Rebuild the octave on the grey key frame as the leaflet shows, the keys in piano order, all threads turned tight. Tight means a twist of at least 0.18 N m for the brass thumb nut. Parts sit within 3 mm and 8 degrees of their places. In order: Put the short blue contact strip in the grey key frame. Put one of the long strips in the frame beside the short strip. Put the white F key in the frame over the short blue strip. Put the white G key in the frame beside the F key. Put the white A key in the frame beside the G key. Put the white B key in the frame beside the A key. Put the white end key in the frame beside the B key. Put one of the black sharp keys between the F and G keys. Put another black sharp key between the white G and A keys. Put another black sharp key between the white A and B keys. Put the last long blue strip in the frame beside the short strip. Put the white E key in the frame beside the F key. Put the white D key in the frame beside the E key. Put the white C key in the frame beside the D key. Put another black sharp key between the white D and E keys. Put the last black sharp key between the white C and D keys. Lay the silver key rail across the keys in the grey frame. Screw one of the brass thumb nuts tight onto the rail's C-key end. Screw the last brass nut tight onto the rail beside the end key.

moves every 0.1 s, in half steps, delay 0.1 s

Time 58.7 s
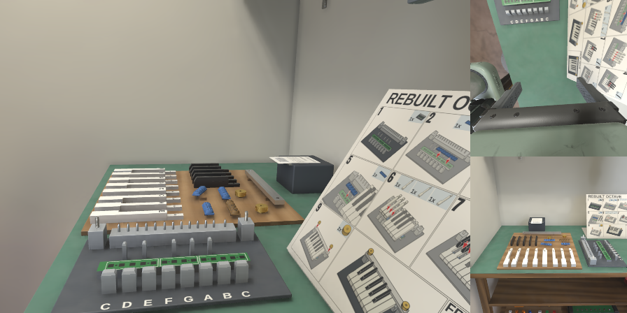C512 R517487301500600500597500523110e436421261

hold
B503500500
B512500500
B524500500
B536500500
B546500500
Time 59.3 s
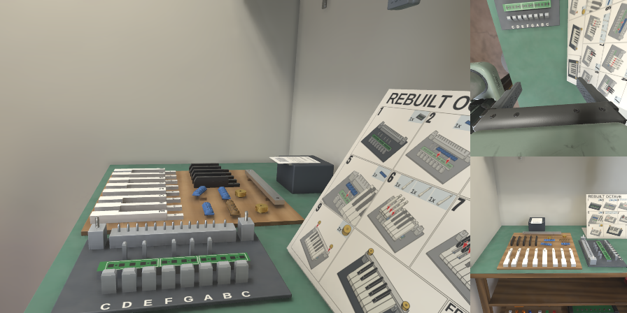C512 R516487308500600500597500523110e435421266

B553500500
B558500500
B562500500
B563500500
B562500500
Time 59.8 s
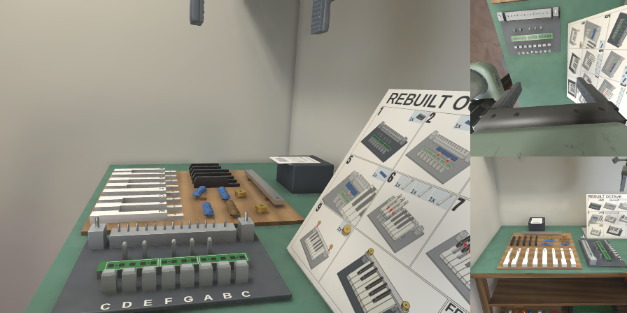C512 R508487343500600500597500523110e427421302

B559500499
B553500499
B545500500
B536501500
B526501500
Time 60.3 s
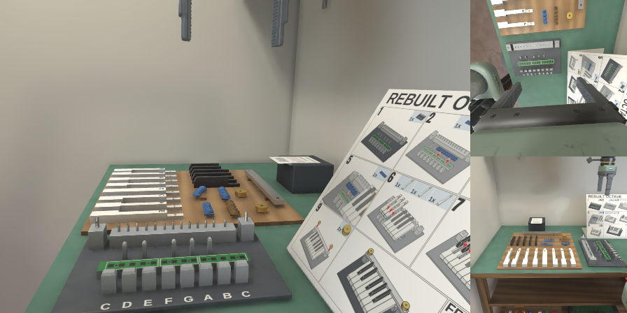C512 R501487370500600500597500522110e420421329

B514499500
hold
hold
hold
hold
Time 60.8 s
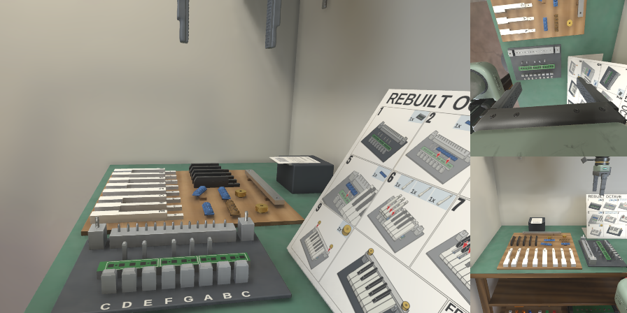C512 R501487373500600500597500522110e420421333

hold
hold
R496526516
R493554532500500500460
R490578546500500500460
R486592555500500500460
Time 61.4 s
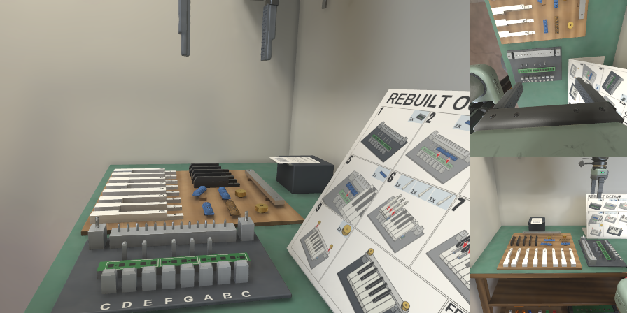C512 R500493376500600500597500522089e421421334

R484598558500500500460
R485600561
R486600559
R486598559
R486598559
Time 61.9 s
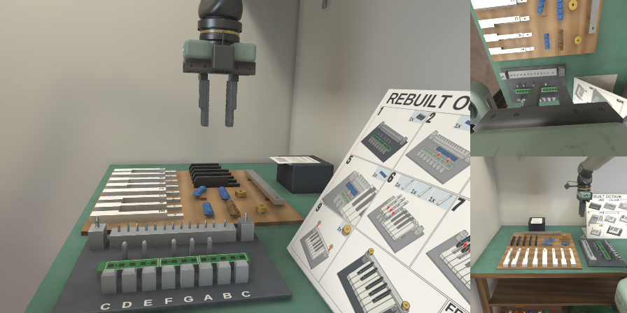C512 R496523394500600500597500522030e433427344

R486600559
R485602557e549538544
R486596548
R492578529
R497558512
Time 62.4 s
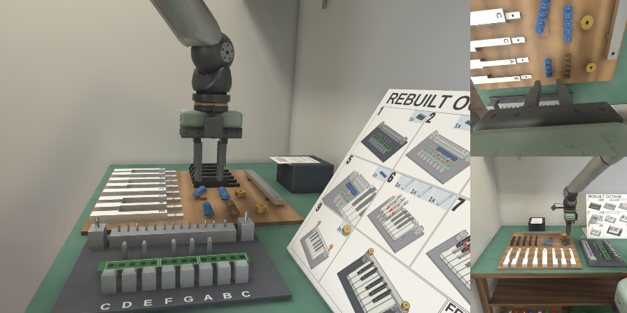C512 R492548408500600500597500522030e444435354

R500530500
R501508498
hold
hold
R500500500
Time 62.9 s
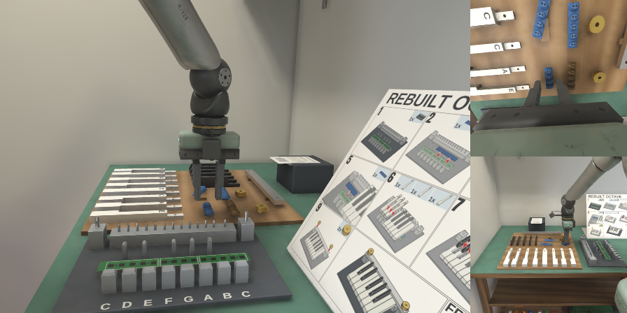C512 R492556409500600500597500522030e447438357

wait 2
R501514503
R502526505500502500500
R501528503
R500524500
R500514500
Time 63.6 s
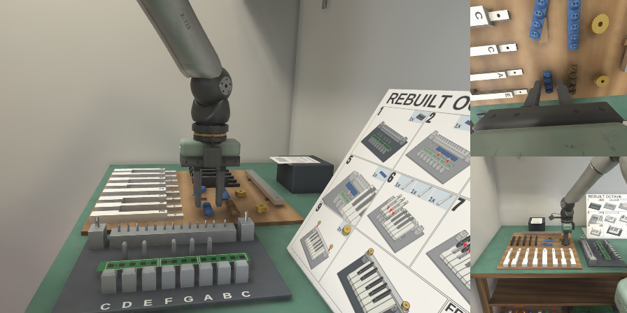C512 R492560410500600500598500521030e449440359

hold
hold
R500500500500500500483
hold
hold
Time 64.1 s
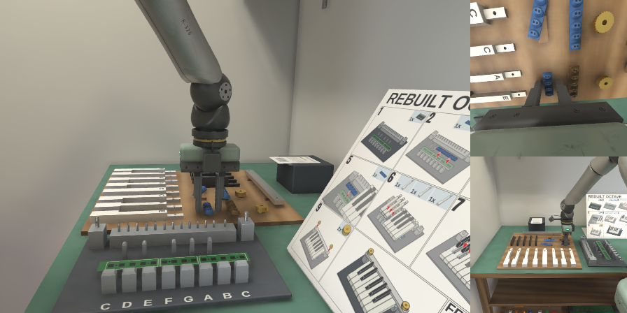C512 R492562410500600500598500521017e450441360

hold
hold
hold
R501470498
R499438491500504500500
R496426462501520498500
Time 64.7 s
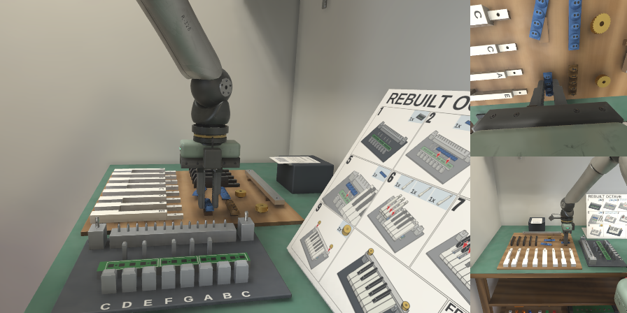C512 R492558409500600500598500521015e449440359

R492442430500540500500
R491466416500562500500
R491488416500580500500
R493500419499588502500
R491500416499590502500
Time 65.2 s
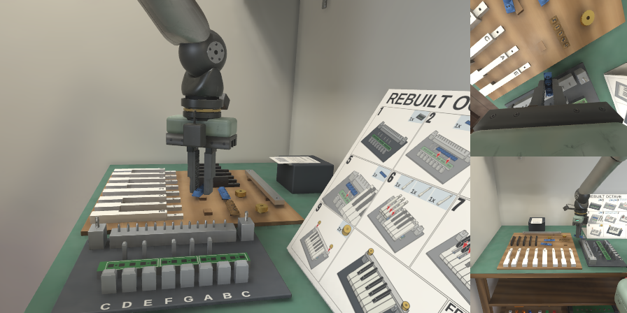C512 R490547390500600500595500467014e437429349

R491500418500590500500
R491500418500588500500
R490502414499586502500
R491506412499580502500
R492524430498552499500
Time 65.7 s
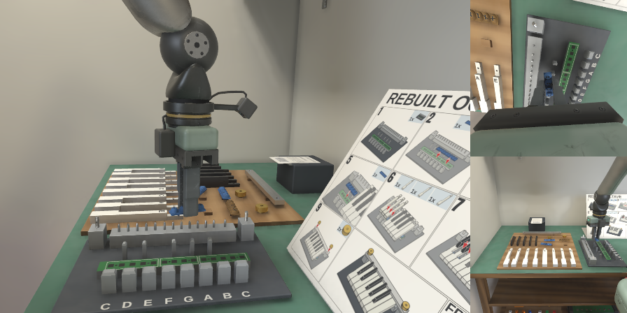C512 R487548366500600501538501407014e429425342

R496542453498522499500
R499550476e536512502
R499546491500502500500
R498528499
hold
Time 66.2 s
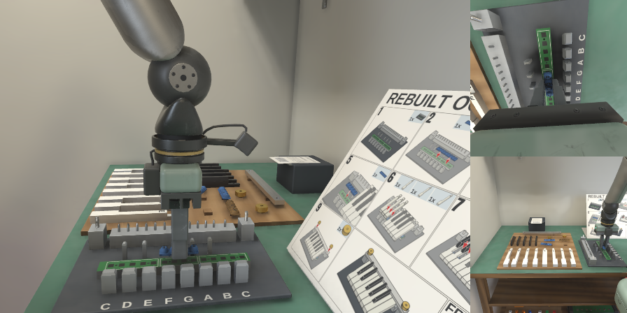C512 R486559357500600500520500402014e434427341

hold
hold
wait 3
R501502498
R501504498
R500510500
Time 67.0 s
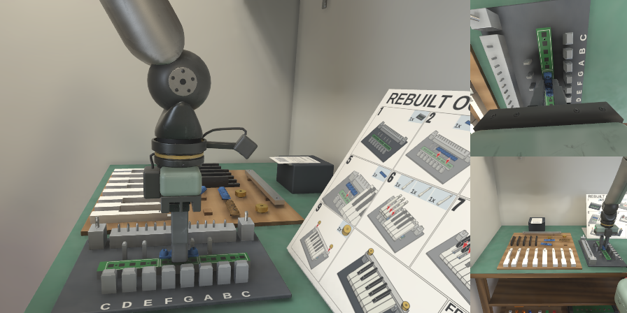C512 R487559357500600500521500402014e435427342

R500512500
R500508500
hold
hold
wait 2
R500502500499500502510
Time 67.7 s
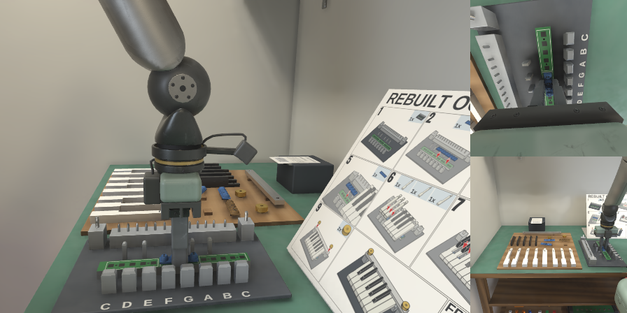C512 R487561357500600500521500402014e437428342

hold
hold
hold
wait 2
R499478502
R501454507500498500500
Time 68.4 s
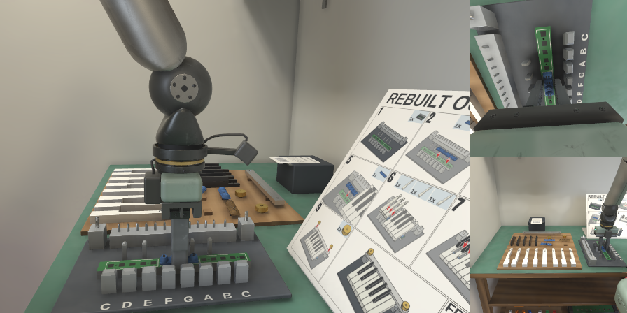C512 R487559357499600500521500402024e435427342

R506442533500492500500
R511448567500482500500
R516468598500458500500
R519490616500432500500
R520502623500418500500
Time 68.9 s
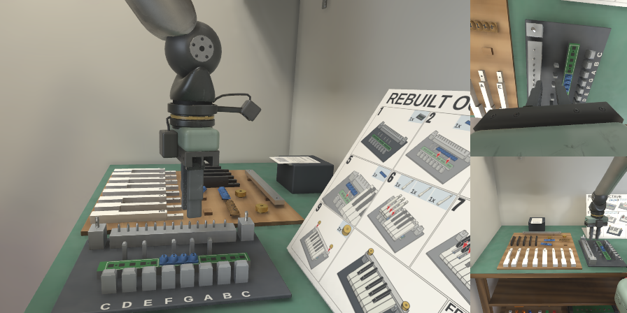C512 R489548374500600500544500410024e431426344

R519502625500412500500
R518500622502412501500
R518500622502412501500
R518500622501410498500
R520502623501414498500e549550544
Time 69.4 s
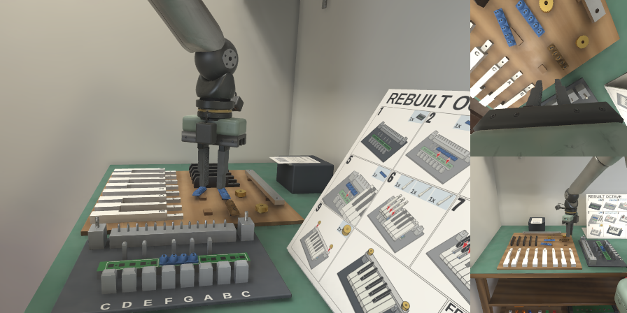C512 R494548409499600499596500474024e442434356

R521506621502432501500
R519512612502450501500
R511530574501474498500
R504544532501492498500
R501530507
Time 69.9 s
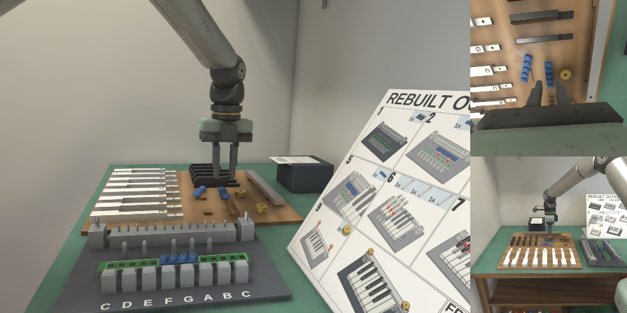C512 R499554436500600499597500523024e454451372

R500510500
hold
hold
R500500500
hold
hold
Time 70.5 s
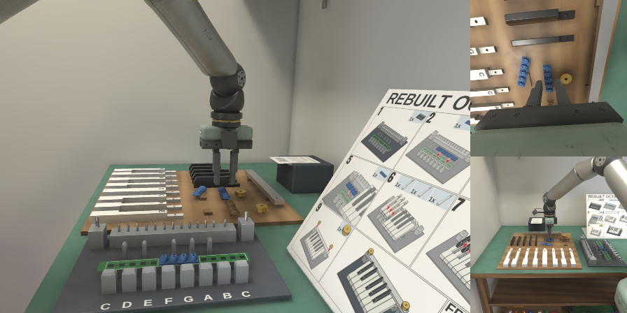C512 R499556436500600500597500522024e454451372

R500514500
R501528498
R501532498
R500524500
R500512500
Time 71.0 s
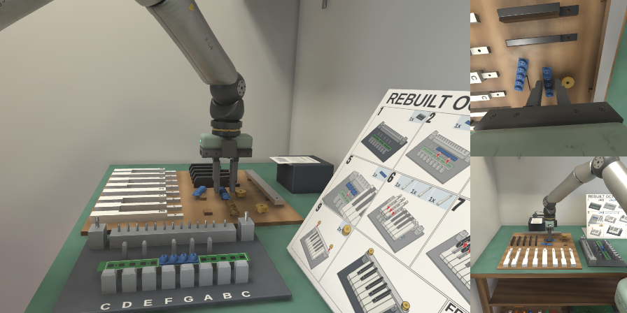C512 R499561436500600500598500522024e455454373

hold
R501500498
R500500500500500500488
R500500500
hold
hold
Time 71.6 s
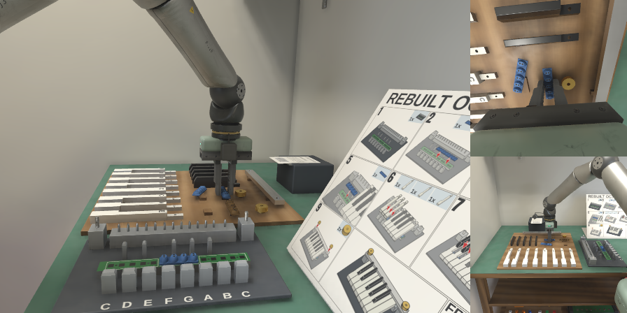C512 R499562436500600500598500522016e455454373

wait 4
R503502499
hold
hold
R502472496
R502444490500502500500
R500428463500508500500
R502438434499520502500
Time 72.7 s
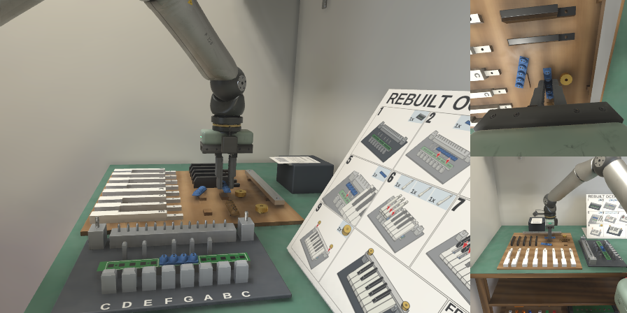C512 R499554434500600500598500521014e452448369

R504462406499544502500
R504488391500568500500
R503500389500580500500
R503498389500582500500
R505498389499584502500
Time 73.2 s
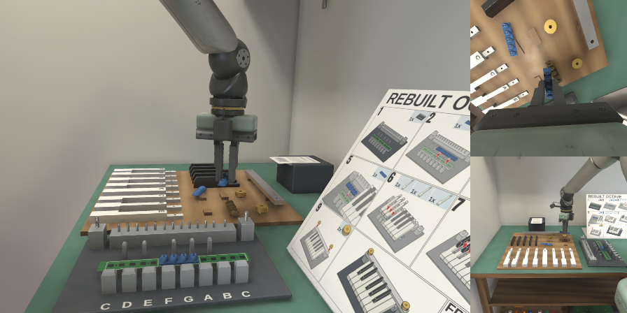C512 R500547409500600500596500473014e446437358

R506500388499586502500
R503500389498584499500
R503500389498582499500
R504502391499570502500e489484463
R504508396499556502500
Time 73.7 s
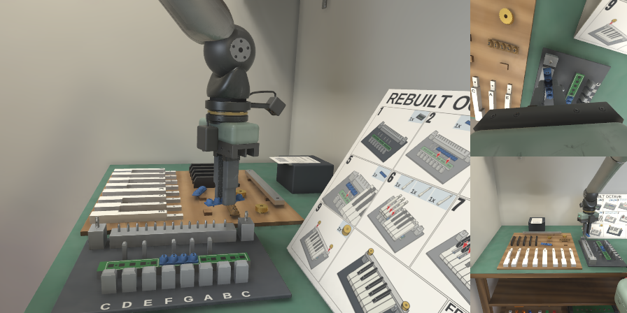C512 R501547375500600500540500408014e438429346

R502526423500532500500
R501542457498510499500
R501548481
R500544494500500500500
R500526500
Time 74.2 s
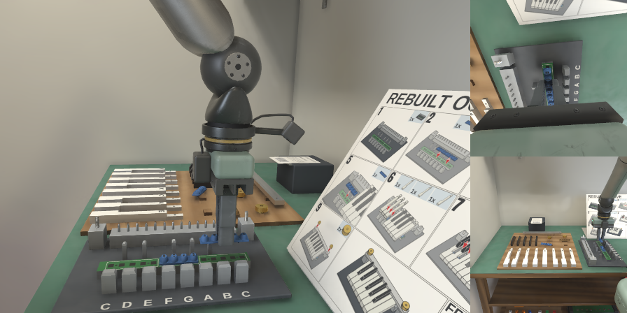C512 R502555360500600500521500402014e442431344

hold
R499500502
hold
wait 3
R500502500
R500504500
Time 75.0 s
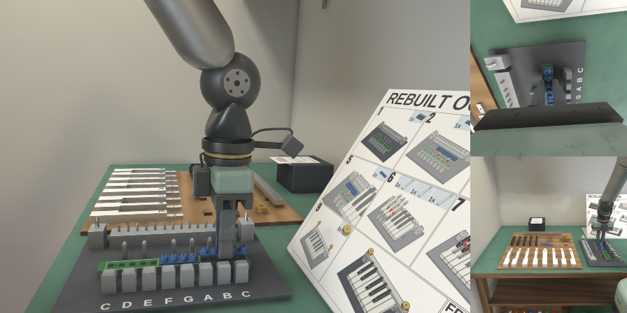C512 R502559360500600500521500402014e444432345

R500508500
R500512500
R500510500
hold
hold
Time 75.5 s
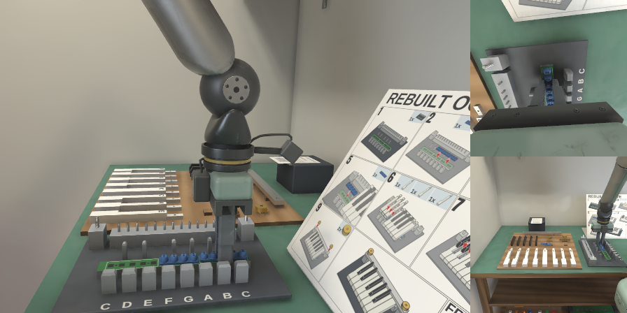C512 R502561360500600500521500402014e445433346

hold
hold
R500500500500500500511
hold
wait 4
R500478500
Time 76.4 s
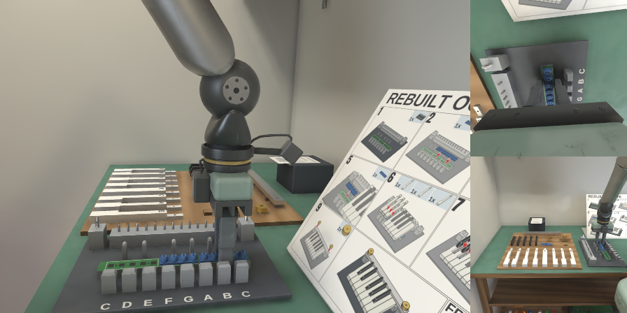C512 R502561360500600500521500402025e445433346

R498454506
R488444530
R478446558
R464466587
R456490605
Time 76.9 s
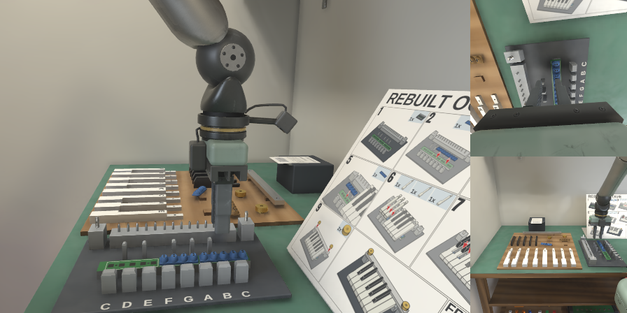C512 R499550367500600500521500402025e437429345

R454502611
R452502610500498500500
R451500612
R453500613e494512541
R453500613
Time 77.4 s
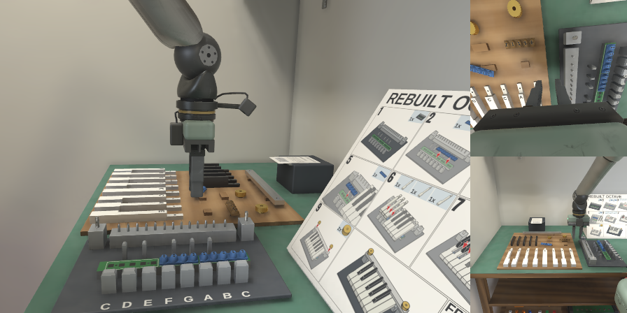C512 R486548397500600500521500402025e432430357

R454500611
R453500613
R454500611
R452500610
R451500612
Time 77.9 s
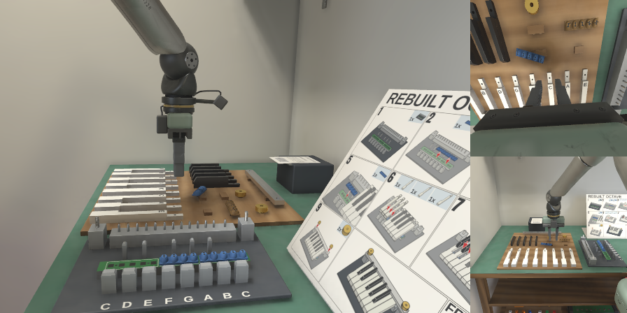C512 R472548431500600500521500402025e428437374

R453500613502498501500
R454502611
R452502610
R452502610
R455508609e492564562
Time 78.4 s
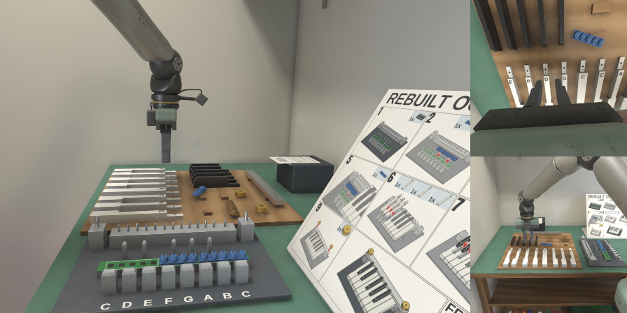C512 R458548462499600500522500402025e424450391

R459518600e492568560
R475534561e495552543
R490544524e501532524
R500532504e502514510
Re501504503
